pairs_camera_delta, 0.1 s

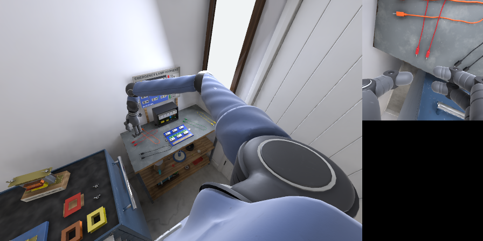R -380 98 938, -25 80 55, 81 48 -34, 34, tips 0 -29 159, 15 28 160, -15 27 160. Base. Head -41 41. Camera 1642, 0 -75 -67

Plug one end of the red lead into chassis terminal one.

position x=-6 y=+38 z=+32 rotation rx=+6.5 ry=+8.3 rz=-0.3 grip=+1 thumb thumb_x=+0 thumb_y=+0 thumb_z=+0 index index_x=+0 index_y=+0 index_z=+0 middle middle_x=+0 middle_y=+0 middle_z=+0 | base forward=+0 left=+0 turn_left=+0.0
